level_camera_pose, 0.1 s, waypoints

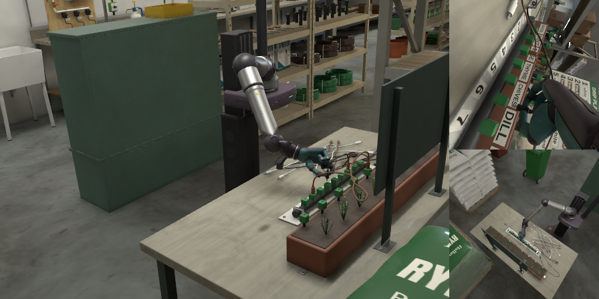R 340 751 1538, 45 42 -79, 87 -2 49, 1, tips 18 35 106, 19 57 108, 6 45 63, -10 43 56, -22 42 51. Base. Camera 845, -2 38 93, 100 6 0
R585688635545542421587498549001t500500500i500500500m500500500r500500500l500500500 B500500500

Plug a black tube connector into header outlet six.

R585690634546538420588494548000t501510495i501492495r500499500
